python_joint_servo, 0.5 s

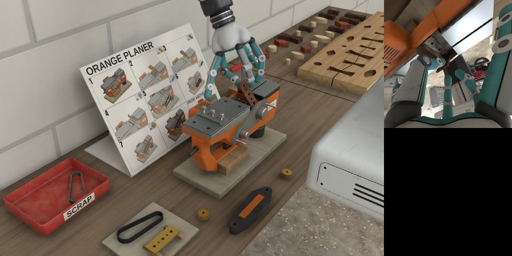R joints 16 44 93 -8 72 169, 494 -157 218, -50 0 -87, -87 0 50, 32, tips 0 -23 147, 112 -36 129, 14 20 146, -15 20 147, -111 -36 130. Torso joints 811. Base. Camera -1 673 698, 53 -65 -54, -78 -63 0
arm.servo_j([0.277, 0.767, 1.619, -0.139, 1.260, 2.947])
arm.gripper.move(0.032)
arm.move_thumb(0.000, -0.023, 0.147)
arm.move_index(0.112, -0.036, 0.129)
arm.move_middle(0.014, 0.020, 0.146)
arm.move_ring(-0.015, 0.020, 0.147)
arm.move_little(-0.111, -0.036, 0.130)
torso.move(0.811)
base.move(0.000, 0.000, 0.000)

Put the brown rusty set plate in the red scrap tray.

arm.servo_j([0.277, 0.768, 1.618, -0.139, 1.262, 2.947])
arm.gripper.move(0.023)
arm.move_thumb(0.000, -0.017, 0.147)
arm.move_index(0.111, -0.037, 0.129)
arm.move_middle(0.012, 0.017, 0.146)
arm.move_ring(-0.013, 0.017, 0.147)
